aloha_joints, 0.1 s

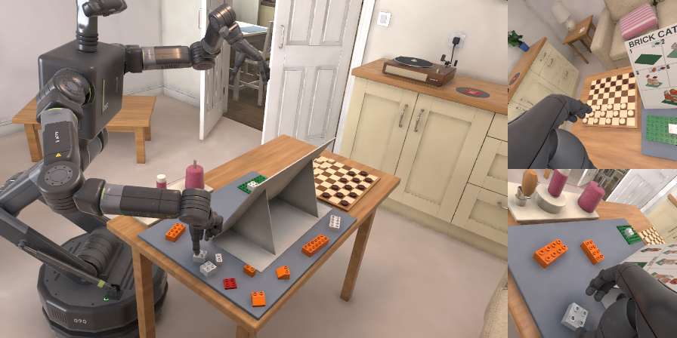R joints 52 62 -42 72 106 -85 -84, 477 -416 68, 0 0 -100, 13 99 0, 45, tips 15 17 124, 24 77 126, 6 77 125, -10 40 66, -22 40 60. L joints 98 23 -52 93 56 -110 52, 558 100 385, 0 0 -100, -100 0 0, 96, tips 15 12 123, 21 -106 124, 4 -106 125, -13 -107 122, -28 -104 102. Torso joints 207. Base. Camera 602 -1256 785, 0 87 -49, 100 4 8
[1.707, 0.400, -0.913, 1.622, 0.971, -1.912, 0.916, 1.00, 0.015, 0.012, 0.123, 0.021, -0.106, 0.124, 0.004, -0.106, 0.125, -0.013, -0.107, 0.122, -0.028, -0.104, 0.102, 0.909, 1.084, -0.727, 1.251, 1.852, -1.478, -1.459, 0.47, 0.015, 0.017, 0.124, 0.024, 0.077, 0.126, 0.006, 0.077, 0.125, -0.010, 0.040, 0.066, -0.022, 0.040, 0.060, 0.207, 0.000, 0.000, 0.000]

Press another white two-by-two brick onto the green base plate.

[1.707, 0.400, -0.913, 1.622, 0.970, -1.912, 0.916, 1.00, 0.015, 0.012, 0.123, 0.021, -0.106, 0.124, 0.004, -0.106, 0.125, -0.013, -0.107, 0.122, -0.028, -0.104, 0.102, 0.902, 1.080, -0.728, 1.245, 1.850, -1.472, -1.467, 0.48, 0.015, 0.017, 0.124, 0.024, 0.077, 0.126, 0.006, 0.076, 0.125, -0.010, 0.040, 0.065, -0.021, 0.040, 0.060, 0.207, 0.000, 0.000, 0.000]
